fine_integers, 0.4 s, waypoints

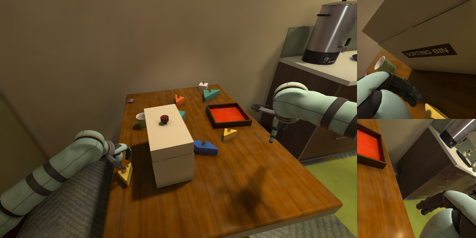R 685 -235 181, 0 0 -100, 83 -56 0, 81, tips 13 -10 103, 18 89 104, 3 90 105. L 556 310 80, 0 0 -100, -100 8 0, 39, tips 13 -13 105, 18 -65 106, 4 -65 105. Base. Head 10 23. Camera 195 17 558, 81 17 -57, 18 -98 -4
68514,-23548,18118,-27748,-14648,10,8060,1271,-1041,10328,1782,8904,10426,340,8967,10526,55612,30986,7960,21288,-23102,5,3857,1285,-1350,10452,1765,-6464,10562,355,-6470,10534,0,0,0,1832,4011

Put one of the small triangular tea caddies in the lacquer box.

68534,-23540,18105,-27750,-14648,13,8060,1258,-1031,10331,1784,8896,10429,337,8961,10529,54754,31515,6317,21285,-23100,4,2342,1288,-1975,10453,1764,-5454,10561,357,-5635,10535,0,-1,0,1832,4011
